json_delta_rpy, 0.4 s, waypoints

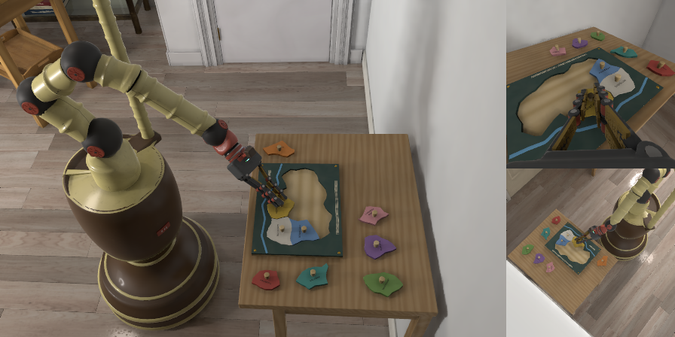R 573 216 47, 82 3 -57, 4 -100 0, 13. Camera 1145 -432 1239, -46 45 -77, 76 65 -8

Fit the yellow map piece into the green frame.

{"arm": {"position": {"x": -0.9, "y": 0.0, "z": -0.8}, "rotation": {"roll": -0.1, "pitch": 0.1, "yaw": -0.2}, "grip": 0.21}}
